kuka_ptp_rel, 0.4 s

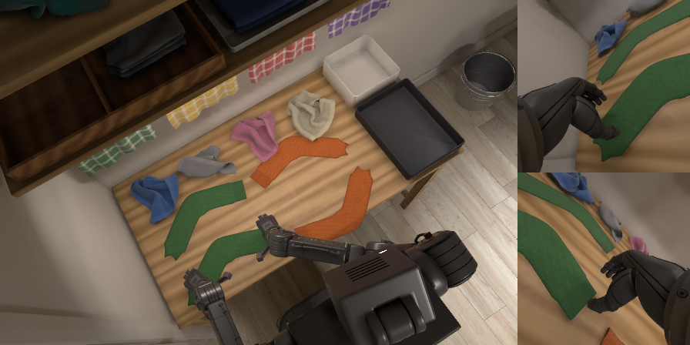R joints 11 -2 -48 76 -23 -62 56, 442 46 879, 0 0 -100, 100 0 0, 52, tips 13 7 104, 18 72 106, 3 71 105, -10 72 102, -23 74 92. L joints -12 17 -2 96 -3 -51 33, 418 316 873, 0 0 -100, -93 -37 0, 51, tips 13 -7 104, 18 -72 106, 3 -71 105, -10 -72 102, -23 -74 92. Torso joints 945. Base. Camera 102 119 2288, 36 -11 -93, -51 -85 -10

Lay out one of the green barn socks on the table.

R: PTP_REL {A1 6.49, A2 -0.81, A3 -10.75, A4 -12.96, A5 2.07, A6 4.52, A7 12.95}
R: GRIP(52.2)
L: PTP_REL {A1 1.35, A2 -2.37, A3 0.74, A4 -7.32, A5 -3.56, A6 5.21, A7 2.48}
L: GRIP(51.6)
